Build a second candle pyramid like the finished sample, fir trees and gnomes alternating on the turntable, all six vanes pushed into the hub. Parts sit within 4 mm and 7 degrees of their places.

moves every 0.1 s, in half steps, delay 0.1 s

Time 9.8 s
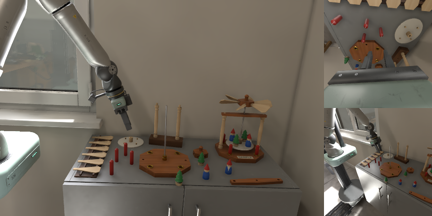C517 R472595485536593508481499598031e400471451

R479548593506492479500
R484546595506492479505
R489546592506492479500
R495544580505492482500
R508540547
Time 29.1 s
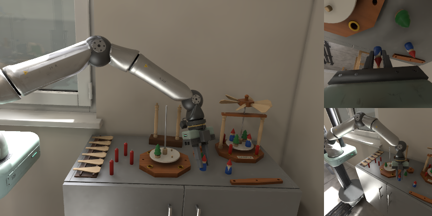C517 R542613451520592465587500549022e449521464

R469488510500564500500
R469486510500564500500
R468488511501564502500
R469490513501564502500
R469488515500564500500
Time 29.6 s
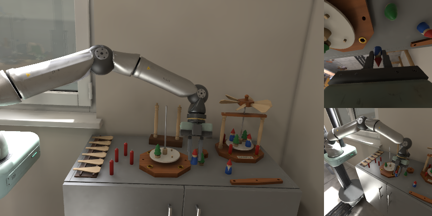C517 R533609454495592460599500489022e450528466

R469488515500566500500
R469488515500566500500
R472488516500564500500
R472488516502564499500
R470488517502564499500
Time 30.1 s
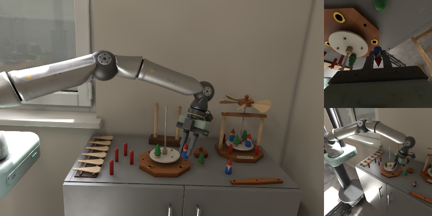C517 R525606459473592470574500432022e453532463

R471486519500566500500
R474486519500564500500
R476488519500562500500e490478503
R480494514500550500500e486492518
R485500510501538502500e483518537
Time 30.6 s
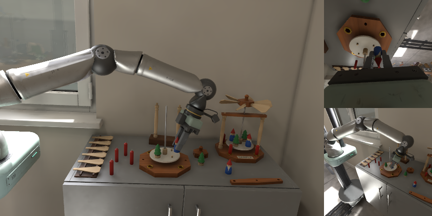C517 R517602463462592492521500402022e452526462

R488502508501532502500e480548554
R489502510500530500500e479568562
R494514510499520498500e486562545
R500528504e494544521
R500524500500502500500e501524506
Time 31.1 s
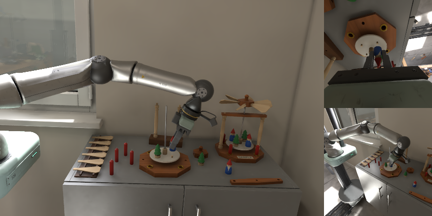C517 R514604466461592503491500400022e448538474

R500510500e503510501
hold
hold
R499502498502500499500
R499506498502502499500
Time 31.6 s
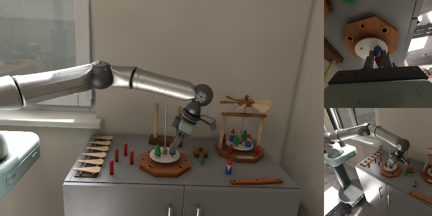C517 R514607466461592504490500400022e448542475

R500510500
R500512500500502500500
R500512500
R500512500
R500512500
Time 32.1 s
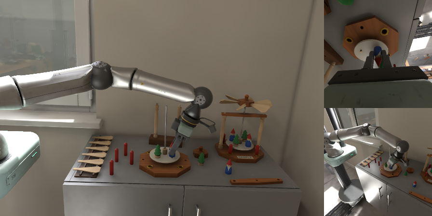C517 R514609466462592505489501401022e448542475

hold
hold
hold
hold
R500500500500500500511
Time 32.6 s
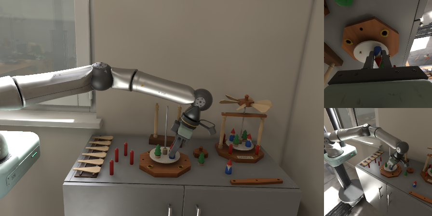C517 R514611466462592505489501401022e448543475

hold
hold
hold
hold
R504494500502496499500
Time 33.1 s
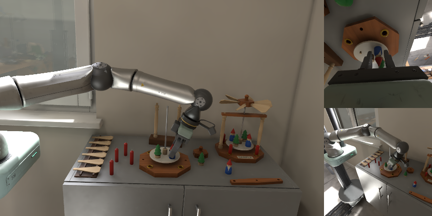C517 R514611466462592505489501401033e448543475

R507484501504490500500
R511474499506486499500
R513470498508482498500e507492488
R514466497508478498500e508492485
R516462497508478498500e511488481
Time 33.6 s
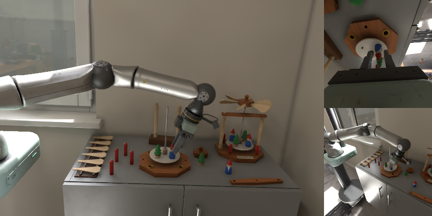C517 R517605466462592505501506400033e449541473

R516458497506486499500
R516460501503490501500
R514478515500472500500
R508498530497450499503
R502512537496438500500
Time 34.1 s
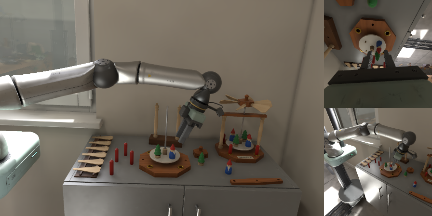C517 R521596468462592499524509403033e453539467

R501518535496436500500
R505518533496436497500
R510518533496436497503
R517514530497436499500
R525512524497436499500
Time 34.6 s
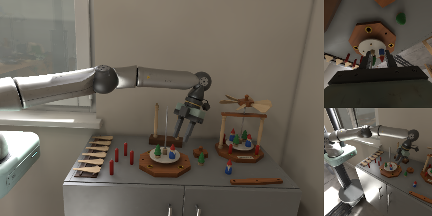C517 R522601477471592474576505435039e451545471

R532512516496436497500
R539510512498436496503e499522507
R546506509498436496500e499516503
R552506506498436496500
R555506502500436496500
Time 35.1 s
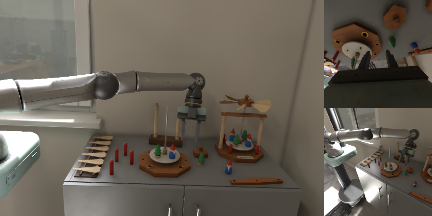C517 R533603481495592461600502492042e452550471

R554512501498440496500
R536520496498460496500
R521530488499482498500
R507522492500494500500
hold
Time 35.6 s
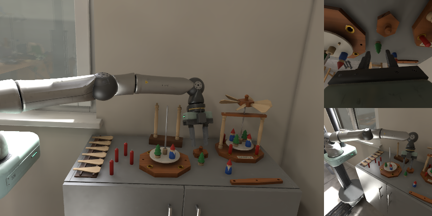C517 R543608480512591461595500530042e450552473

hold
hold
hold
hold
Re499490498
Re500482496
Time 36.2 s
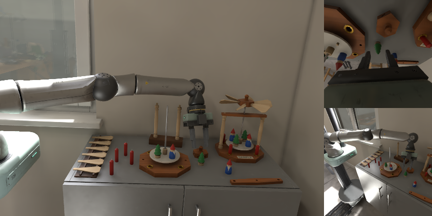C517 R543609479512591461595500530042e450552473

Re503480492
Re502480490
hold
Re502486490
R500502500e505484487
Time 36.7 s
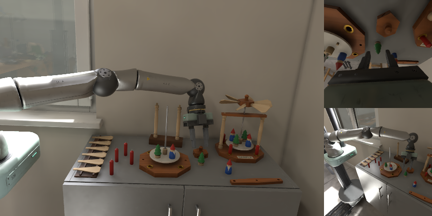C517 R543609479512591461595500530042e451548472

Re505484487
Re505486487
hold
Re504494489
hold
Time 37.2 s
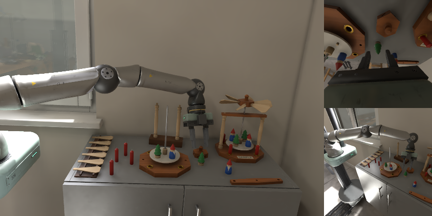C517 R543609479512591461595500530042e453544468

hold
hold
hold
R501516493
R505532487
R506544481
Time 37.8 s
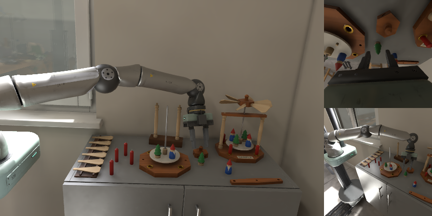C517 R543610479512591461595500530042e453544467

R506548479
R505542482
R505530487
R503518492
hold
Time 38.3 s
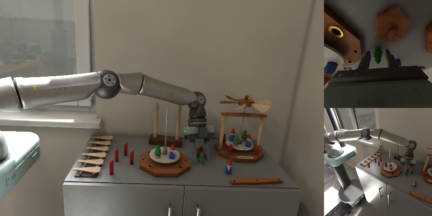C517 R545621474512591461595500530042e455548466

R502502499
R500500500502500499460
R500500500500500500460
R500498500500500500460
hold
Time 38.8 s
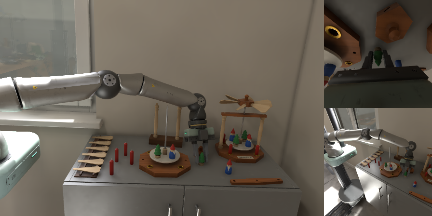C517 R545622474512591461595500530027e455549466

R500498500
R498484501
R498466501
R496440500500504500500
R491422500500508500500
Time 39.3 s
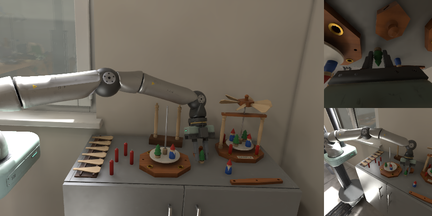C517 R545618474512592462595500530027e454545466

R481410502502512499500
R471408505502514499500
R446422508500516500500
R423450511501518502500
R407478514503516501500
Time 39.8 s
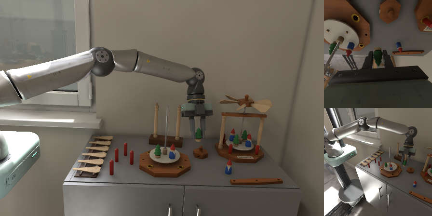C517 R537596475508592461598499519027e448527469

R406506512502516499500
R425542510500514500500
R453570508501512502500
R478566504
R493544504
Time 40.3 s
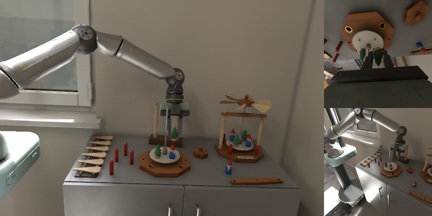C517 R516601478503593462600499505027e434513477

R500524500
hold
hold
hold
hold
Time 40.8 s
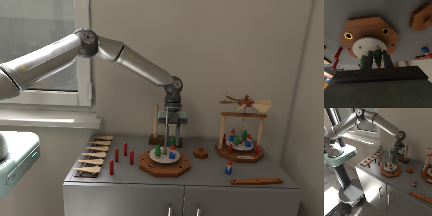C517 R515608478502593462600499504027e435515478

R500504500
R501508502
R501510502
R500512500
R500512500
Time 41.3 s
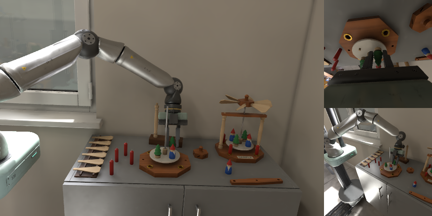C517 R515609478502593462600499504027e435516478

R500512500
R500508500
hold
hold
R500500500500500500510
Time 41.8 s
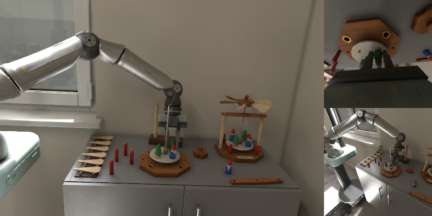C517 R515611478502593462600499504027e436518478

hold
hold
hold
R499496503
R498478510
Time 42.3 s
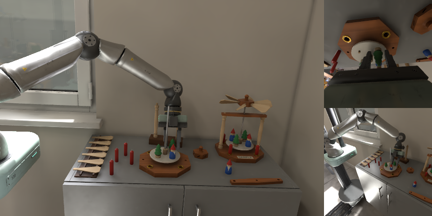C517 R515611478502593462600499504037e436518478

R500458518
R505444524499496498500
R516442532497486499500
R541458538496464500500
R566480539495444498500
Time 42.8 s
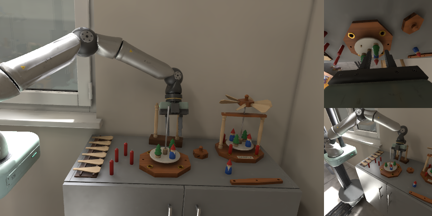C517 R518599485506592462599498513037e434515478

R576494528495434498500
R573496513494434496503
R573496491494434496500
R574498475494434496500
R573498462496434495500
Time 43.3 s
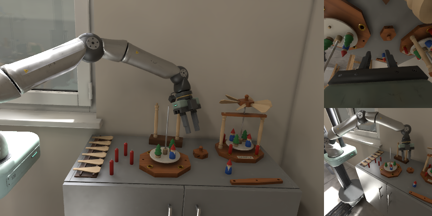C517 R538597488531590468573499568040e439519475

R571498459496434493500
R568498458496434493500
R568500458497434495500
R566502457499434494500
R559502456501434493500
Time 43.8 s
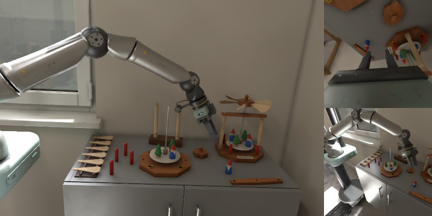C517 R558597477549587491519500598040e447513460

R542506455501434493500
R527514451502434495500
R505522446502434495500
R488526444504432494503
R477530444504432494500
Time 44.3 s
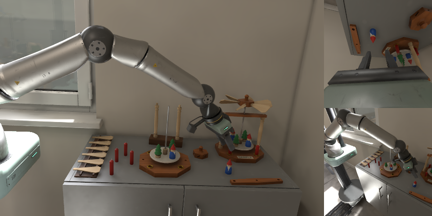C517 R565600463550583524457500590040e457513429

R477536449505440496500
R488538475504462498500
R503534501502482499500
R504522509
hold
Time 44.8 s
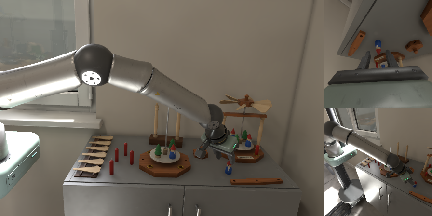C517 R563609456540581543427501568043e461523403

hold
hold
R508516507
R515530517
R521544525
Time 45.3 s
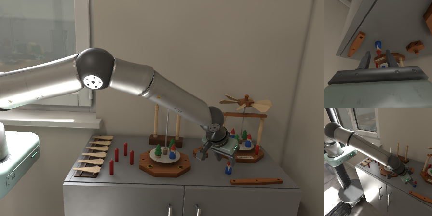C517 R564612457540581543427500568043e462526404

R521544525
R519540520
R514528515
R509516509502500499500
R504506503502500499460
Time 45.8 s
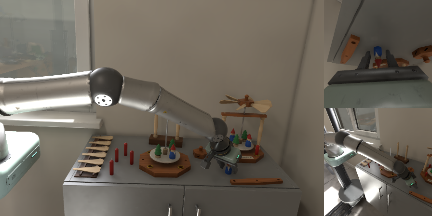C517 R569621462540581543427500568043e466538410

R500502500500500500460
R500500500500500500474
hold
R500498500
R500482500
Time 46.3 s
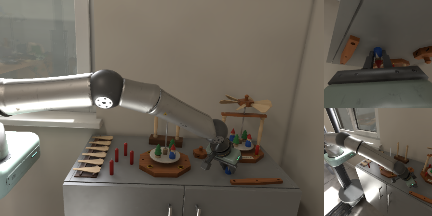C517 R569622462540581543427500568023e466539410

R501464502500504500500
R500442513500516500500
R501426529498528501500
R501416539498540501500
R500414542498548501500
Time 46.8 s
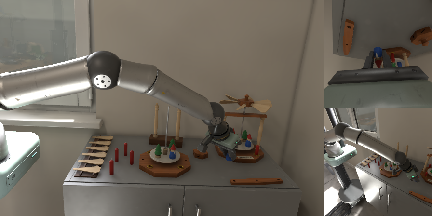C517 R569608466546581536438500579023e464528415

R492412544498554501500
R483414546498558501500
R460428546499560503500
R440444545500562500500
R420464537500562500500
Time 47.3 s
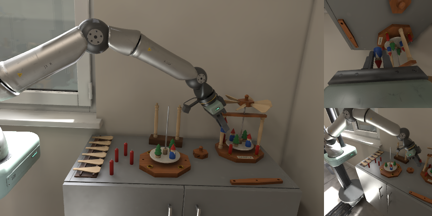C517 R563586479557582508487499599023e451508444

R407482532498558501500
R400496529499554503500
R398502528499552503500
R396504524499554503500
R395508522499554503500
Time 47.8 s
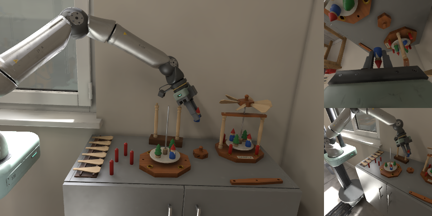C517 R537582487553582479539499592023e429500470

R396522511499556503500
R399538494497560504500
R413554471497560504500
R429570455499556503500
R441578448501550502500
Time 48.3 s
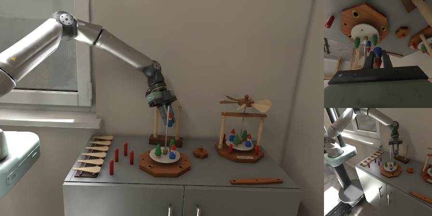C517 R511590486534583455581499559023e415502484

R453576454501542502500
R473562473501524502500
R491546491498508501500
R497524499
R498508501500500500500
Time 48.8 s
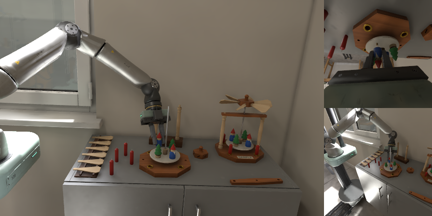C517 R503607478520583447593500536023e416510489

hold
hold
hold
R501504502500498500500
R499508503500496500500
R498510501
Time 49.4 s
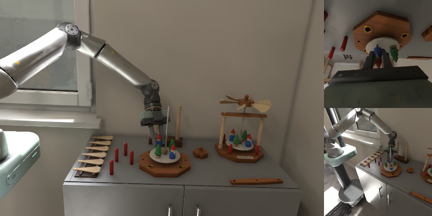C517 R503608478521583448593500537023e416511490

R500510500
R501512502
R501512502
R500508500
hold
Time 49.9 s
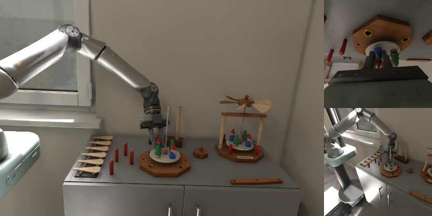C517 R503611478521583448593500538023e417513490

hold
hold
R499500498500494500500
R497500499500488500500
R497500499
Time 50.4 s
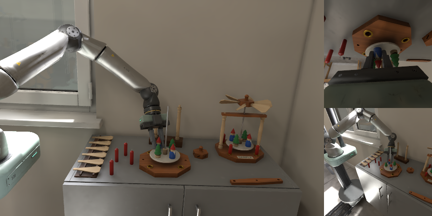C517 R503611478522583448592500539023e416512490

hold
hold
hold
hold
R500500500500500500510
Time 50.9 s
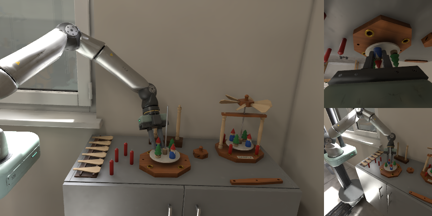C517 R502611478524583449591500542023e416511490

hold
hold
R498492505
R495478512
R490464520
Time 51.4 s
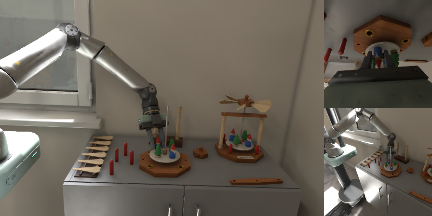C517 R502611478524583449591500542033e415511490

R487454528
R471458519507498505500
R447474497519494511500
R434492474527490514500
R426506463530488516500
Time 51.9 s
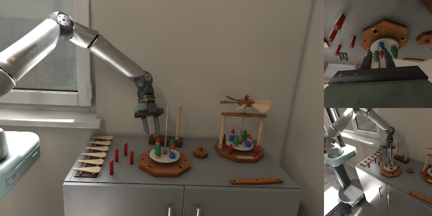C517 R495601482522587455590500545033e410500486

R426516458531490518500
R431522458530490516500
R454526469521492512500
R481528485
R497524495502500504500
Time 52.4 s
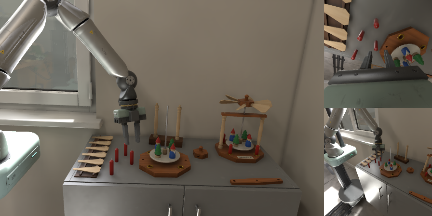C517 R477605472512598482585499553033e409483467

hold
hold
hold
R500502500
R501512497
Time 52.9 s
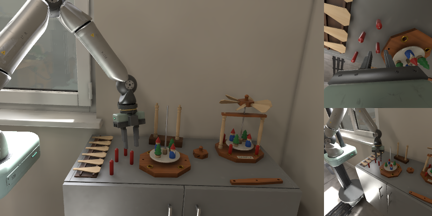C517 R477608471511598483585500553033e411484467

R503524496
R504534494
R505538493
R504532494
R503522496
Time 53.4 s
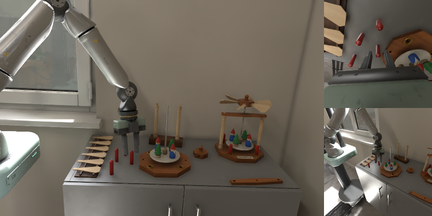C517 R477615470511598483585500553033e415488469

R501512497
R502506499
hold
hold
R500500500500500500467
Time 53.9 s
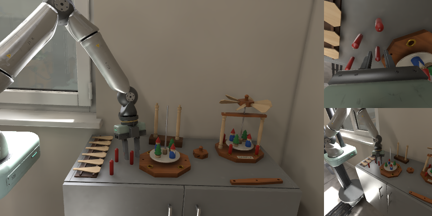C517 R478619469511598483585500553033e417489470

hold
hold
hold
R500498500
R500486500
R503474501
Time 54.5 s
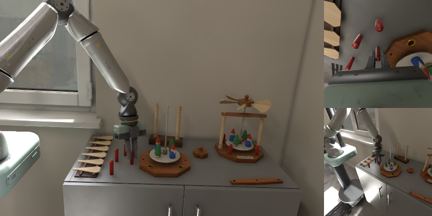C517 R478618469511598483585500553013e417489470

R514466515
R531464532
R547468546
R556476555
R557490557
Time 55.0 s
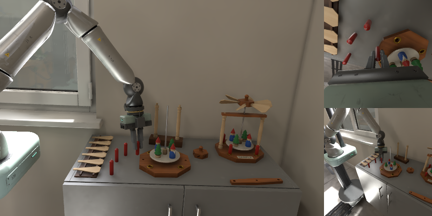C517 R484610475511598483585500553013e416489469

R551502549
R529516528
R509524509
R501518502
hold
